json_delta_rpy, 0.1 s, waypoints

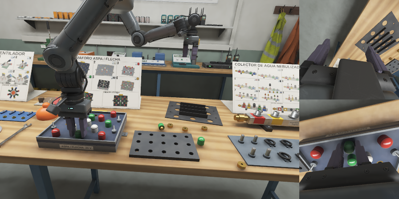R -184 -434 58, 0 0 -100, -94 35 0, 31. L 461 -51 271, 0 0 -100, 0 -100 0, 94. Base. Camera -104 -979 399, 30 88 -38, 95 -30 4

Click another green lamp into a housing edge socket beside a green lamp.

{"right": {"position": {"x": 4.9, "y": -1.4, "z": 24.4}, "rotation": {"roll": 0.1, "pitch": -0.1, "yaw": 0.0}}, "left": {"position": {"x": 0.0, "y": 0.2, "z": -0.2}}}
